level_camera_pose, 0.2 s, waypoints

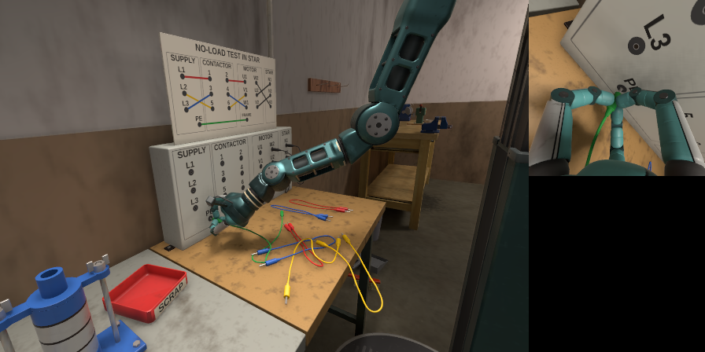R -159 323 681, -69 50 52, 34 -41 85, 7, tips 0 -13 136, 7 4 134, -12 7 136. Base. Camera 381, -1 27 96, 100 4 0
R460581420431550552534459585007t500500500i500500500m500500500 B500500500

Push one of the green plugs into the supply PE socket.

R460581421431550552534459585000t499517485i492496496m520484476
